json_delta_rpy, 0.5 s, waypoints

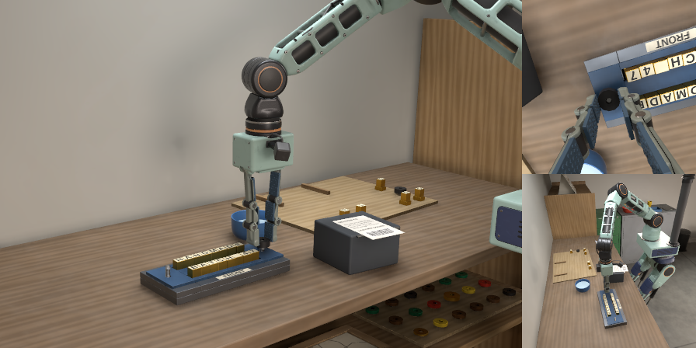R 447 350 866, -1 0 -100, 3 100 0, 28. Base. Camera -521 1166 1298, 74 -62 -25, -64 -77 2

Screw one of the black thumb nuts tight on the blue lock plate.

{"arm": {"position": {"x": -0.3, "y": -1.0, "z": 0.0}, "rotation": {"roll": -0.1, "pitch": -0.8, "yaw": -58.7}, "grip": 0.14}, "base": {"forward": -0.1, "left": 0.1, "turn_left": 0.0}}
